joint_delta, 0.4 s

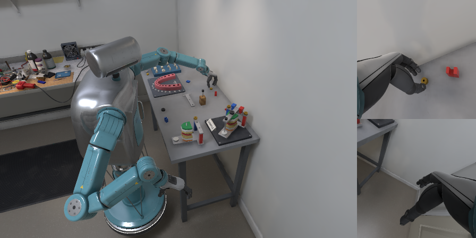R joints -26 47 44 144 58 -86 19, 318 -395 111, -9 0 -100, 100 0 -9, 96, tips 15 -12 123, 21 106 124, 4 106 125. L joints 91 53 -108 52 71 -41 52, 630 552 40, 0 -1 -100, -81 -59 0, 34, tips 15 -22 124, 24 -71 126, 7 -72 125. Torso joints 270. Base. Camera 343 -911 963, 1 76 -65, 100 -5 -4

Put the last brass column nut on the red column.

L498497499499494500507501t500500500i500500500m500500500 B500500500
